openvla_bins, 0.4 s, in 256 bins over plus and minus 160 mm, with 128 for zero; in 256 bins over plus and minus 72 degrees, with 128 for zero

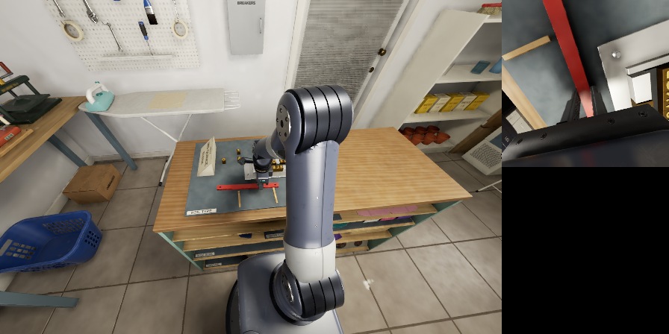R 44 82 771, -1 66 75, -5 -75 66, 22. Base. Head -6 49. Camera 655, 0 -66 -75

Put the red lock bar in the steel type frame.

128 125 124 128 128 128 21 128 128 128 128 128
